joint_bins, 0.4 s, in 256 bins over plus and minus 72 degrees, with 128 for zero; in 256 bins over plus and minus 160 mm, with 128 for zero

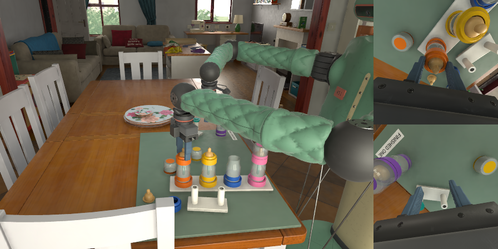R joints 95 58 -96 122 -89 86 -89, 643 -247 922, 0 1 -100, 45 89 1, 55. L joints 91 31 -93 95 -89 88 -97, 811 60 919, 0 0 -100, -33 94 0, 44. Torso joints 588. Base. Camera 959 870 1393, -17 -90 -40, -98 19 1

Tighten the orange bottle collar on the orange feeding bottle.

125 138 128 121 125 127 122 128 128 128 127 128 128 127 48 82 131 128 128 128
